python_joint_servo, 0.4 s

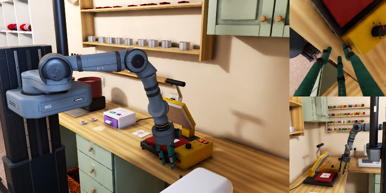R joints 4 -71 80 82 42 7 24, 376 433 824, 3 26 -97, 1 97 26, 45. Torso joints 925. Base. Camera 1061 -418 1459, -68 68 -28, 71 71 0
arm.servo_j([0.065, -1.245, 1.391, 1.423, 0.732, 0.121, 0.414])
arm.gripper.move(0.045)
torso.move(0.925)
base.move(0.000, 0.000, 0.000)

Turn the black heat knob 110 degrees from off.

arm.servo_j([-0.329, -0.771, 1.145, 1.684, 0.352, 0.224, 0.810])
